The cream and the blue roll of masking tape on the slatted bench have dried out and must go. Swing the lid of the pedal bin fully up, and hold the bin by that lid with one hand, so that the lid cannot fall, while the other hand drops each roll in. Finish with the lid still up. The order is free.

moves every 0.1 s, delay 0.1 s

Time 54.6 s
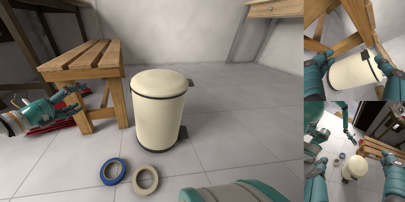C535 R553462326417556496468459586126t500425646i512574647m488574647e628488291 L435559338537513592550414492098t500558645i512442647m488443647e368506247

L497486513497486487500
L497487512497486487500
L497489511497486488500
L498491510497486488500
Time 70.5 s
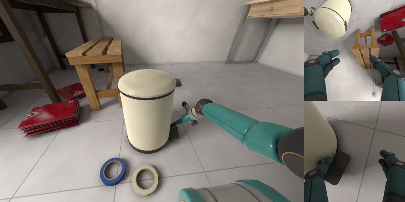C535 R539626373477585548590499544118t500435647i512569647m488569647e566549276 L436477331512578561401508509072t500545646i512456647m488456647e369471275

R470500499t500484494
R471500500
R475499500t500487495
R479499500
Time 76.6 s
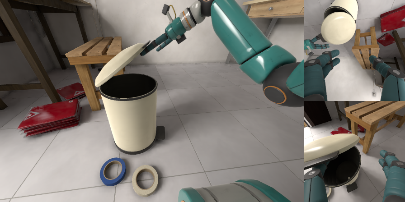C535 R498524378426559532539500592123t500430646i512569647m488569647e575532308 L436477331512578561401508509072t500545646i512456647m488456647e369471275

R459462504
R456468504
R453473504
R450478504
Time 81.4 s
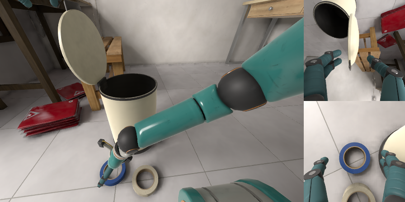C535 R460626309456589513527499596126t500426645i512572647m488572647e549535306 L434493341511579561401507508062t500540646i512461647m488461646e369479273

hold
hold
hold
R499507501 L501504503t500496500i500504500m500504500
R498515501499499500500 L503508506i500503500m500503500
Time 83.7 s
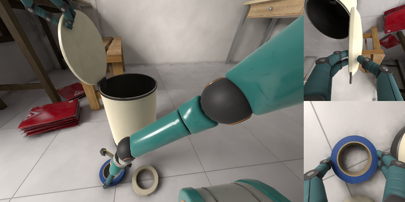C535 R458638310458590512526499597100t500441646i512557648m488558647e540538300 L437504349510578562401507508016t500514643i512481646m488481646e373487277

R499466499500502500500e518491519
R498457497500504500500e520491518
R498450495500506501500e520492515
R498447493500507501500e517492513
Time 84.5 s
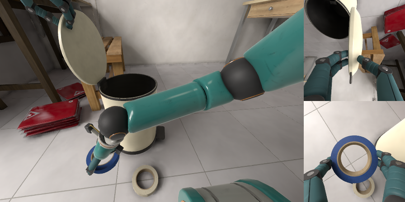C535 R458597306459589520541498591100t500441646i512557648m488558647e553530312 L437504349510578562401507508016t500514643i512481646m488481646e373487277

R501445498501506500500e499489512
R502445499500505500500e497487513
R503445503501505501500e497486514
R505446507501505501500e497484514
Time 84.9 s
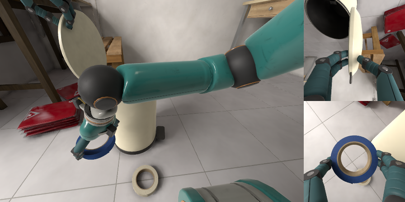C535 R459573306460589524548497588100t500441646i512557648m488558647e552525318 L437504349510578562401507508016t500514643i512481646m488481646e373487277

R506448512501506501500e497482515
R507450518501506501500e499480515
R510455526501506501500e504480515
R512461533500507501500e510479515
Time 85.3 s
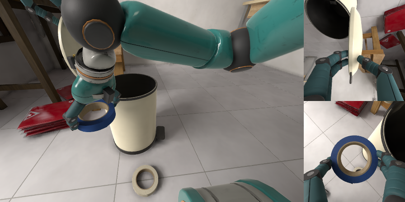C535 R463551314461587529556497583100t500441646i512557648m488558647e553517324 L437504349510578562401507508016t500514643i512481646m488481646e373487277

R513470541500508501500e516480514
R514479547500508501500e519483510
R515489550500508501500e522487507
R514497552500507502500e522489504
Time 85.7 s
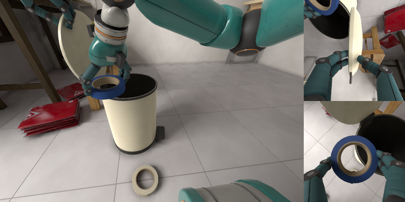C535 R469542334464587533565498576100t500441646i512557648m488558647e561509329 L437504349510578562401507508016t500514643i512481646m488481646e373487277

R514504553500507502500e520492502
R513509551500507501500e516495501
R511514543500506501500
R508519534500505501500
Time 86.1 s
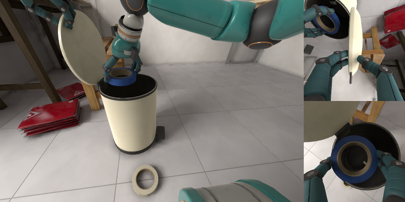C535 R474546355465587536572500569100t500441646i512557648m488558647e568507330 L437504349510578562401507508016t500514643i512481646m488481646e373487277

R504528522
R500535511t500522501i500483501m500482501
R498533504t500507501i500494501m500494501e498512493
R498525501t500499500i500501500m500501500e498508495
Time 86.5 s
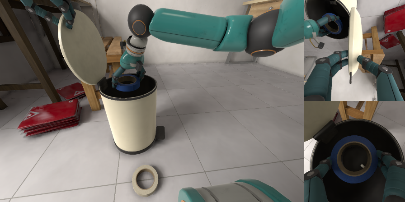C535 R474559362466587537574501567101t500440646i512558648m488558647e568512327 L437504349510578561401507508016t500514643i512481646m488481646e373487277

R499513500t500498500i500502500m500502500e498504498
Rt500498500i500503500m500503500
Rt500497500i500504500m500504500
R500500500t500491500i500509500m500509500
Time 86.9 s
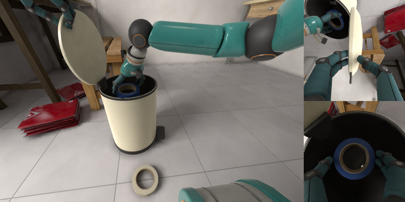C535 R474562362466586537574500567108t500437646i512561648m488562647e567513326 L437504349510578562401507508015t500514643i512481646m488481646e373487277

Rt500492499i500507499m500507499 Lt500481491i500521491m500521491
Rt500495499
Ri500502499
hold
hold
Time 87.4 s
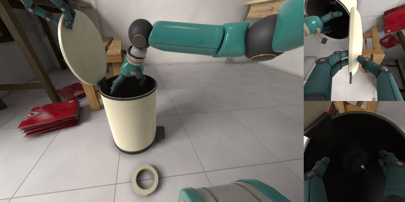C535 R474562362466586537574501567123t500429645i512569647m488569646e567513326 L437504349510578562401507508016t500514643i512481646m488481646e373487277

hold
Rt500501500
hold
R500498500
R501491499
R502481498
R503471497
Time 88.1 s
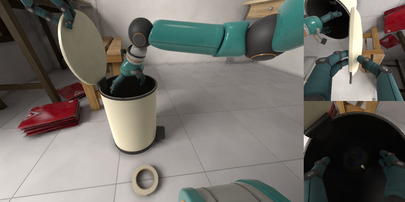C535 R474561362466586537574500567122t500430645i512569647m488569646e568513326 L437504349510578562401507508016t500514643i512481646m488481646e373487277

R504465494t500497500i500503500m500503500
R508467488501500497500e505484508
R514472482503500495500
R521482471504499493500
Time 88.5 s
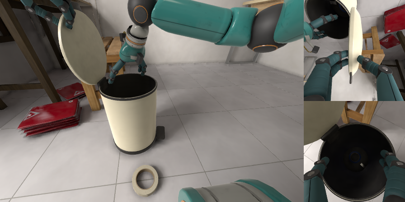C535 R477546358468587538574497567126t500427645i512572647m488572646e570506330 L437504349510578562401507508016t500514643i512481646m488481646e373487277

R527492464503499492500
R530504461502497492500e518500495
R530513463500495494500e523502492
R528523465498493496500e527507487
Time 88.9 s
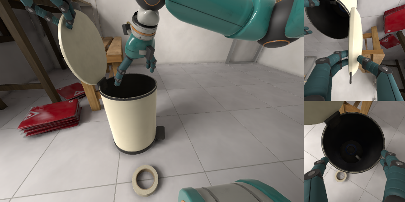C535 R490544342475588542571487570126t500427645i512572647m488572646e578506327 L437504349510578562401507508016t500514643i512481646m488481646e373487277

R525531468497492498500e530510483
R522537472496491500500e532508481
R519541475495490501500e531508479
R516544477495490503500e529508477
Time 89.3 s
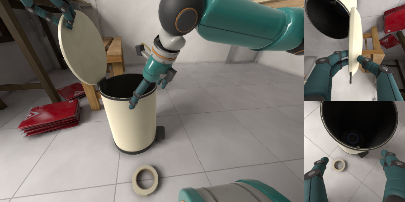C535 R500558329472590534561489578126t500427645i512572647m488572646e592510319 L437504349510578562401507508016t500514643i512481646m488481646e373487277

R513546478495489504500e526507478
R510547480496488504500e521507480
R508548482496488504500e515507482
R506548482497488504500e509509484
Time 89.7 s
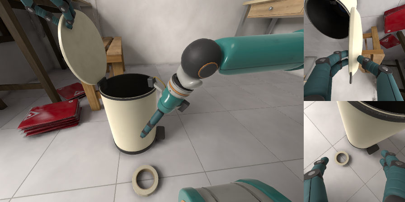C535 R505578319463590522548498588126t500427645i512572647m488572646e601513310 L437504349510578562401507508016t500514643i512481646m488481646e373487277

R503548483498488504500e504511487
R500549484498487504500e497513491
R497549484498487503500e492515493
R493548484499486503500e486517496
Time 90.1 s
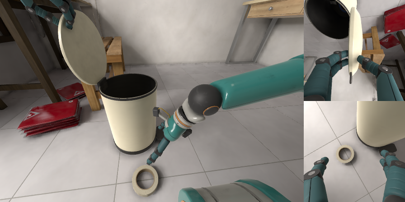C535 R506596313455589513533503594126t500427645i512572647m488572646e602517307 L437504350510578562401507508016t500514643i512481646m488481646e373487277

R491548484501486503500e481519497
R488546485502486502500
R486541485503486501500
R488531489503489500500
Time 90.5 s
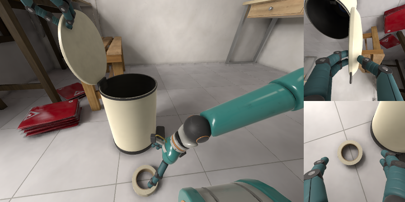C535 R501619305450586503509502600126t500427645i512572647m488572646e591527305 L437504349510578562401507508016t500514643i512481646m488481646e373487277

R491521492503493500500
R495510496502496500500 Lm500522490
hold
hold
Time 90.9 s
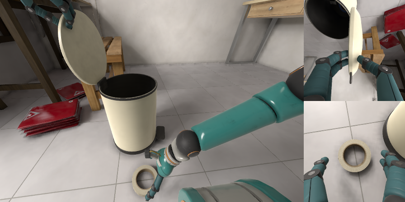C535 R497627302449586501500499600126t500427645i512572647m488572646e586531304 L437504349510578562401507508016t500514643i512481646m488481646e373487277

hold
R498506500
R496514500
R495520500499501499500
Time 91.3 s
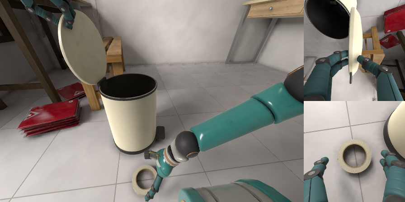C535 R497629302449586501500499600126t500427645i512572647m488572646e586531304 L437504349510578562401507508016t500514643i512481646m488482646e373487277

R494522500t500505500i500496500m500495500
R494520500t500513500i500488500m500487500e483508497
R496517499t500513500m500488500e486506497
R498509500t500507500i500497500m500498500e492504498
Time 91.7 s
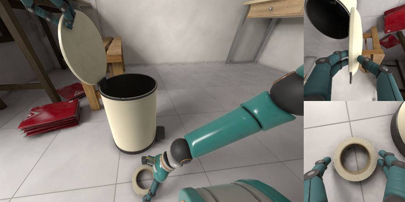C535 R494638302450586501500500600106t500438645i512562647m488561647e577536302 L437504349510578562401507508016t500514643i512481646m488482646e373487277

Rt500503502i500497501m500497501e498502499
R500501500t500514503i500488502m500488502
Rt500528501i500477502m500476502
Rt500529500i500477502
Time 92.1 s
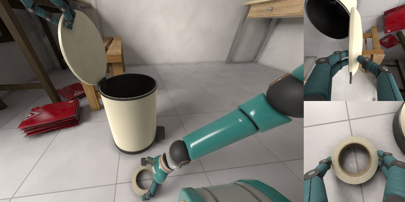C535 R494639302450586501500500600101t500441647i512560647m488559647e577536302 L437504349510578562401507508016t500514643i512481646m488482646e373487277

Rt500530499i500476501m500476501
Rm500476500 Lt500482492
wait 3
R500490500
R500479500
R498466501500501500500
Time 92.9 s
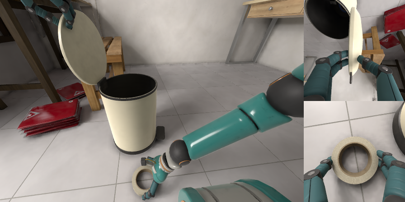C535 R494636302450587501500500600100t500442647i512560647m488558647e579534302 L437504349510578562401507508016t500515644i512481646m488482646e373487277

R498457503499502499500e517482514
R497450504498502499500e515478519
R496446505498503499500e514477518
R495445504498504499500e512478516
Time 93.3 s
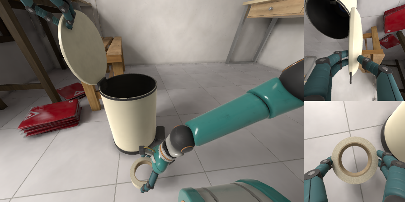C535 R493620302451587501503501600100t500442647i512560647m488558647e585528307 L437504349510578562401507508016t500515644i512481646m488482646e373487277

R495445503498504499500
R495445503498503499500
R496446502498504499500e505480515
R495446504499505499500e502480515
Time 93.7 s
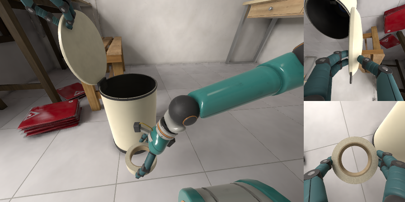C535 R492593304453588501509504600100t500442647i512560647m488558647e590517315 L437504350510578562401507508016t500515644i512481646m488482646e373487277

R494445505500505500500e499481514
R493445506500505500500e497482514
R493446508500507500500e494482515
R492447513500508501500e492480516
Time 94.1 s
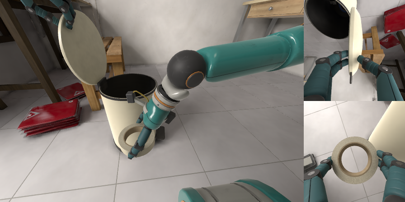C535 R490573306454589504516504599100t500442647i512560647m488558647e590511320 L437504350510578562401507508016t500515644i512481646m488482646e373487277

R490450518501509501500e490481516
R489454525501511501500e487480516
R488459532501513501500e486481515
R488469541502515501500e486485512
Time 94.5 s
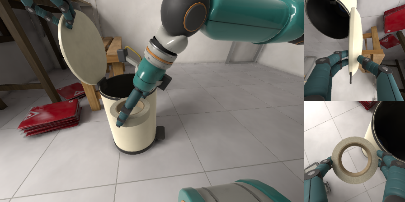C535 R486549316454588513532503595100t500442647i512560647m488558647e584500328 L437504349510578562401507508016t500515644i512481646m488482646e373487277

R487479546502516501500e486488510
R488490551502516501500
R488498552501515501500
R489505552501514500500
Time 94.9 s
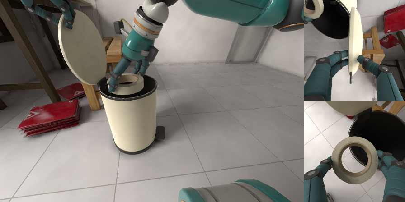C535 R480541337458587525553501585100t500442647i512560647m488558647e578498331 L437504349510578562401507508016t500515644i512481646m488482646e373487277

R490510550502514500500e483502504
R492515543502512500500e484503503
R493520535501509500500
R494529522
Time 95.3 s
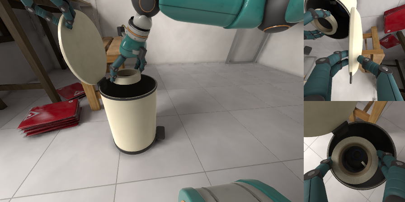C535 R476545355463587533567500574100t500442647i512560647m488558647e573499332 L437504349510578562401507508016t500515644i512481646m488482646e373487277

R496536511501502500500t500522500i500482501m500482501
R498533504t500507501i500494501m500494501
R499525501t500499500i500501500m500501500e497509496
R499513500t500498500i500502500m500502500
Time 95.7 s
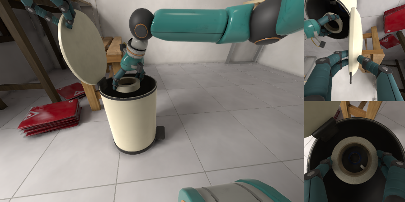C535 R474559362465587535570500571101t500441647i512560647m488559647e569505330 L437504349510578562401507508016t500515644i512481646m488482646e373487277

Rt500498500i500503500m500503500
Rt500497500i500504500m500504500
Rt500491500i500507500m500508500
Ri500505500
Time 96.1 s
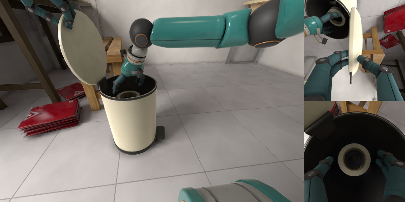C535 R474562362465587535570500571110t500437647i512565647m488563647e568506330 L437504349510578562401507508016t500515644i512481646m488482646e373487277

Rt500495499
hold
hold
hold
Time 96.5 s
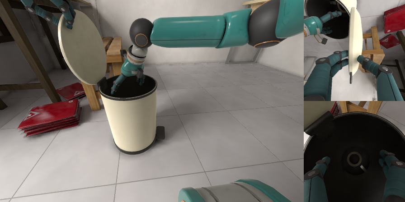C535 R474562362465587535570500571122t500431646i512569647m488569647e568506330 L437504349510578562401507508016t500515644i512481646m488482646e373487277

hold
R501494500t500499500 Lt500486495i500516494m500517493
R501486499 Lt500495498i500506498m500506498
R502476498 Lt500501500i500499500m500499500
R503470497 Lt500502500i500498500m500498500
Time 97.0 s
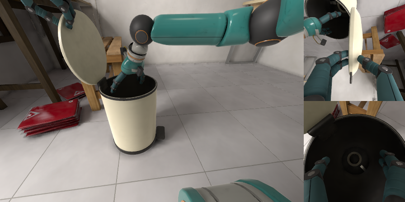C535 R474558362465587535570500571123t500429646i512569647m488569647e570504331 L437504349510578562401507508017t500515644i512480646m488481646e373487277

R504465495e505482507 Lt500503500i500497500m500497500
R505463494e506480507 Lt500504500i500497500m500497500
R508458492e508479506 Lt500516501i500488500m500488500
R510457490e509479505 L500499499t500523501i500481500m500481500
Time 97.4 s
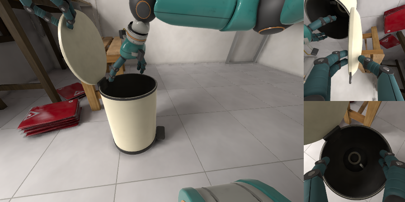C535 R476542359465586536570500571123t500429646i512569647m488569647e572496333 L437504349510578561401507508025t500519644i512477646m488477646e373487277

R510459489e509479505 L499494495t500520501i500484500m500484500
R509465490 L498487490i500491500
R507473493 L497478484
R504483495 L497473479
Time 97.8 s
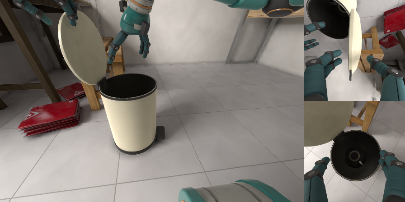C535 R481527355465586536570499571123t500429646i512569647m488569647e575490335 L436501347510578562401507508062t500540645i512460647m488460646e372486276

R502492498 L497470477
R501498500 L496470477
L496476481
R500500500 L498484487
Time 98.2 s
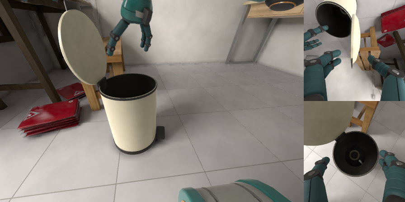C535 R482523354465587536570499571123t500429646i512569647m488569647e576487335 L435487337510578562401507508065t500542645i512460647m488459646e368476273

L499492494
hold
hold
hold
